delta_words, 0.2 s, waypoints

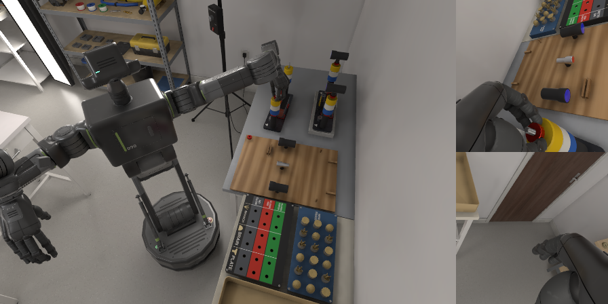R -505 676 264, 0 100 -1, 46 -1 -89, 96, tips 15 -12 123, 21 106 124, 4 106 125, -13 107 122, -28 104 102. L 196 898 1033, 0 100 0, -46 0 89, 17, tips 17 -31 124, 24 -62 125, 6 -63 125, -10 -43 56, -22 -42 51. Base. Camera 1126, -4 79 61, 100 5 0

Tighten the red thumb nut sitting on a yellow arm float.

R right 0 tipaway 0 L down 1 ccw 1 open 4t500503500i500498500m500498500r500500500l501501501 B500500500
